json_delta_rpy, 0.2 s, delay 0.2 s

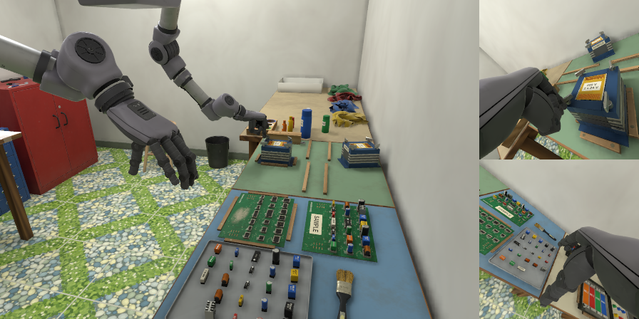R 219 -351 1069, 0 0 -100, 100 0 0, 96, tips 15 -12 123, 26 105 124, 5 106 125, -16 106 122, -40 102 103. L 249 447 873, 30 17 -94, -71 -61 -34, 0, tips 21 -44 80, 20 -44 124, 5 -44 74, -11 -40 66, -27 -37 59. Base. Camera 497 -810 1316, -25 88 -40, 96 27 -2

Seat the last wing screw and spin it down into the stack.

{"left": {"position": {"x": 0.2, "y": 1.3, "z": 0.6}}}
